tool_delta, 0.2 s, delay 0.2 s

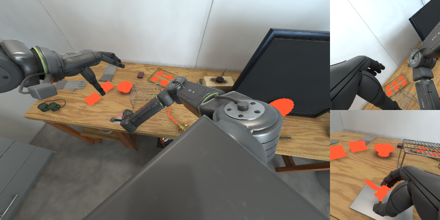R -269 633 345, -57 82 8, 14 0 99, 36, tips 12 14 105, 20 63 105, 6 64 105, -8 34 55, -18 33 49. L -157 224 253, 30 93 23, -49 36 -79, 81, tips 13 10 103, 18 -89 104, 3 -90 105, -11 -90 102, -24 -88 86. Base. Head -40 57. Camera 1473, 0 84 54, 100 0 0

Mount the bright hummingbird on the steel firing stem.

R499500501500500500493t500505500i500497500m500496500r500500500l500500500 L500500500 B500500500
